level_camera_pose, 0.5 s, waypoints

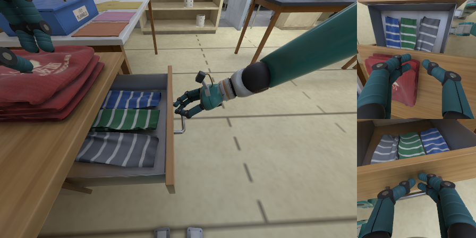R 2 305 284, -82 57 9, 12 1 99, 3, tips 0 -11 145, 12 11 147, -12 9 147. L -200 68 167, -1 98 21, 4 21 -98, 23, tips 0 20 146, 12 -19 147, -12 -19 147. Base. Head 0 52. Camera 1038, 0 79 62, 100 0 0
R501576321418557509512501599003t500500500i500500500m500500500 L450517292499598521504521402023t500500500i500500500m500500500 B500500500 E500500

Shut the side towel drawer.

R484576320418557509512501599003i500498500 Lt500501499
